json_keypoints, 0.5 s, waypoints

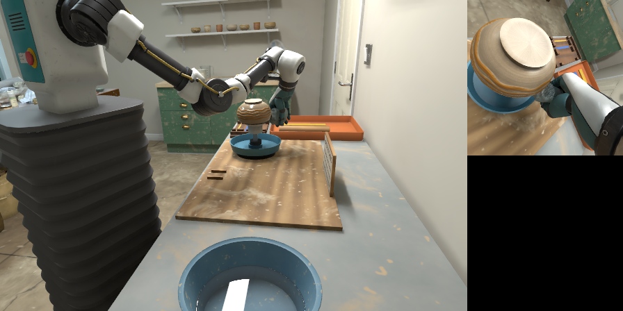R 541 -375 121, -5 -21 -98, 50 84 -21, 0, tips 16 47 121, 23 59 125, 4 56 124, -12 52 121, -27 55 109. Base. Camera -406 -890 412, 73 58 -36, 60 -80 -5
{"arm": {"points": [547.4, -349.8, 238.6, 536.3, -383.3, 123.5, 546.2, -366.4, 119.4], "thumb": [15.9, 47.3, 120.5], "index": [22.6, 58.7, 125.4], "middle": [3.8, 55.9, 123.9], "ring": [-12.0, 52.5, 121.3], "little": [-27.1, 54.7, 109.2]}, "base": [0.0, 0.0, 0.000]}

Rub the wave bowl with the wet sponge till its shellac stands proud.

{"arm": {"points": [564.7, -319.6, 231.0, 552.6, -352.6, 115.9, 559.9, -334.5, 111.6], "thumb": [18.4, 65.7, 111.2], "index": [20.3, 41.5, 118.4], "middle": [4.4, 50.6, 121.2]}, "base": [0.1, 0.2, 0.000]}
